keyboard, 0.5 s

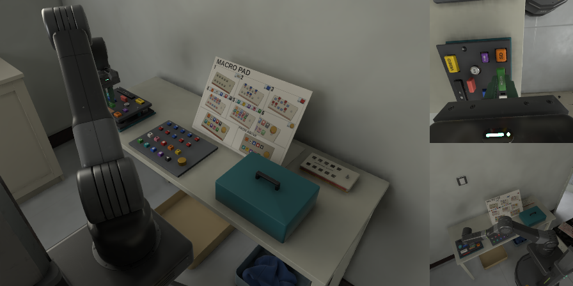R -437 660 1110, 0 100 -1, -64 0 -76, 17. Base. Camera 759, -1 62 78, 100 1 0

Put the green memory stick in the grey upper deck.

> a12 f8 w7 e1 x17
